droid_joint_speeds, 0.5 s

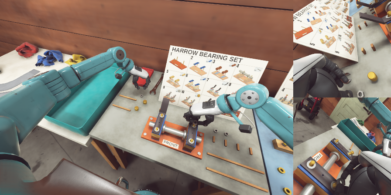R joints 58 31 -60 96 81 -71 -38, 446 -62 101, 0 0 -100, -1 100 0, 5, tips 18 32 106, 18 60 108, 6 44 63. L joints 64 38 -60 66 89 -60 -45, 586 236 77, 0 0 -100, -52 85 1, 18, tips 15 -30 124, 21 -63 126, 4 -63 126. Torso joints 351. Base. Camera 126 28 564, 61 24 -75, 36 -93 0

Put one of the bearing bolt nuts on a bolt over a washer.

[-0.04, 0.00, -0.01, -0.03, -0.02, 0.04, -0.04, 1.00, 0.000, 0.000, 0.000, 0.000, 0.000, 0.000, 0.000, 0.000, 0.000, 0.00, 0.00, 0.00, 0.00, 0.00, 0.00, 0.00, 0.81, 0.000, 0.000, 0.000, 0.000, 0.000, 0.000, 0.000, 0.000, 0.000, 0.000, 0.000, 0.000, 0.000]
